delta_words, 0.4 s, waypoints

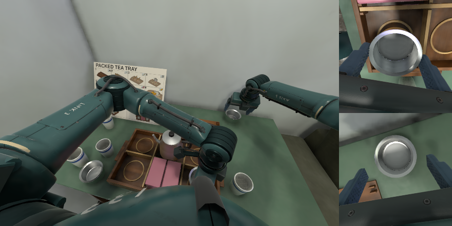R 358 440 486, 10 94 32, 96 0 -29, 99. L 107 438 146, 0 100 0, 48 0 88, 82. Base. Camera 528, 0 69 73, 100 0 0

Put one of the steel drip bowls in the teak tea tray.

R right 0 L down 20 close 3 B500500500
